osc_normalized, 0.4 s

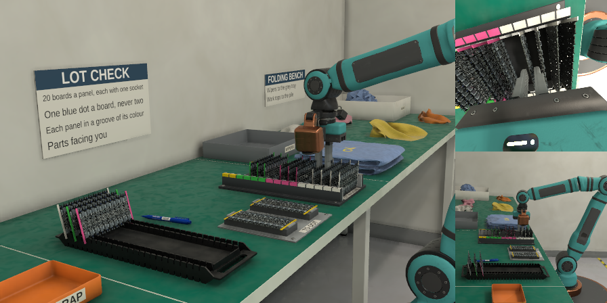R 390 54 75, 0 0 -100, -95 -32 1, 14. Camera -524 1111 407, 77 -61 -20, -63 -78 -3

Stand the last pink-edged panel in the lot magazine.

[0.041, 0.331, 0.291, -0.004, 0.033, -0.001, 0.75]
